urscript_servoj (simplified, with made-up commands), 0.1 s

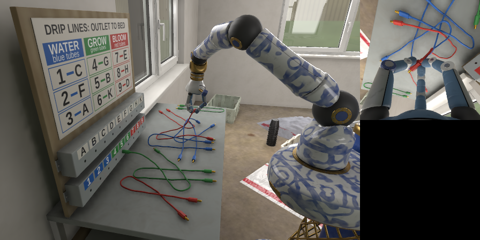R joints 24 50 -53 85 47 64 -67, 369 -447 137, 8 -3 -100, 94 -33 8, 7, tips 0 -17 145, 8 7 143, -4 6 141. Torso joints 513. Base. Camera 608 530 529, -16 -90 -40, -98 18 0
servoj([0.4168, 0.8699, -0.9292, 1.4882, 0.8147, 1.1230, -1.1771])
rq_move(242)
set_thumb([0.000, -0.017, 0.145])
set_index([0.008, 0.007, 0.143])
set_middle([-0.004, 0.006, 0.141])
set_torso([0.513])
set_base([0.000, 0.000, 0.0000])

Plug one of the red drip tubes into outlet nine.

servoj([0.4137, 0.8650, -0.8867, 1.4677, 0.8065, 1.1009, -1.3954])
rq_move(255)
set_thumb([0.000, 0.001, 0.135])
set_index([-0.008, -0.005, 0.131])
set_middle([0.009, -0.005, 0.130])
set_base([0.000, 0.000, 0.0001])
